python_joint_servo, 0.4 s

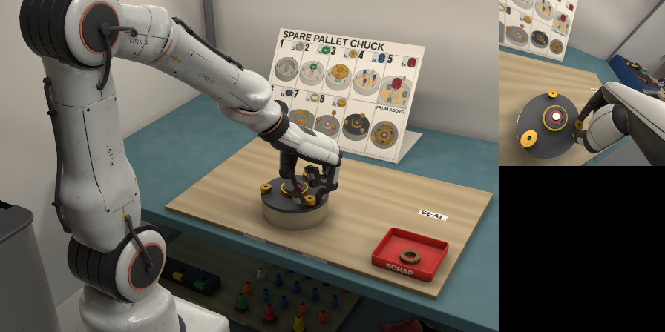R joints 3 -6 135 -58 34 69, 520 -90 89, 0 0 -100, 75 -66 0, 8, tips 21 45 176, 22 87 178, 9 63 98, -14 58 87, -30 57 78. Torso joints 481. Base. Camera -450 -595 776, 72 49 -49, 53 -85 -6
arm.servo_j([0.051, -0.103, 2.354, -1.009, 0.602, 1.202])
arm.gripper.move(0.008)
arm.move_thumb(0.021, 0.045, 0.176)
arm.move_index(0.022, 0.087, 0.178)
arm.move_middle(0.009, 0.063, 0.098)
arm.move_ring(-0.014, 0.058, 0.087)
arm.move_little(-0.030, 0.057, 0.078)
torso.move(0.481)
base.move(0.000, 0.000, 0.000)

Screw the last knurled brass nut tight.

arm.servo_j([-0.084, 0.049, 2.190, -1.120, 1.100, 1.581])
arm.gripper.move(0.000)
arm.move_thumb(0.022, 0.052, 0.174)
arm.move_index(0.023, 0.081, 0.176)
arm.move_middle(0.009, 0.063, 0.091)
arm.move_ring(-0.014, 0.059, 0.081)
arm.move_little(-0.031, 0.059, 0.073)
